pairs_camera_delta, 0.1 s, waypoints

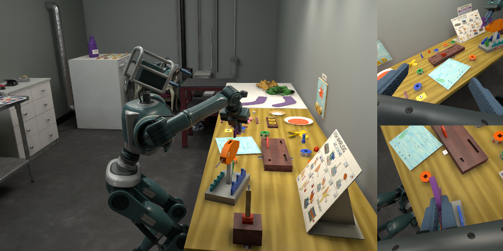R 209 13 1403, 25 60 76, 90 14 -40, 7. L -32 -273 1969, 78 42 -46, -62 63 -46, 110. Base. Camera 709, -3 -95 -32

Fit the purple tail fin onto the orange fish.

R: position x=-1 y=+6 z=+2 grip=-7 | base forward=+0 left=+0 turn_left=+0.0
